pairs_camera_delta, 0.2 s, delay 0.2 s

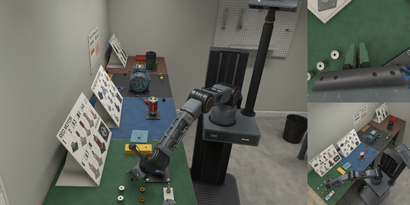R -102 320 1126, -64 48 60, 46 -38 80, 9. Base. Camera 840, 4 -89 -45

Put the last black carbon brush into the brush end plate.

position x=+8 y=-46 z=+11 rotation rx=-1.0 ry=+0.0 rz=-8.7 grip=-9 | base forward=+0 left=+0 turn_left=+0.0
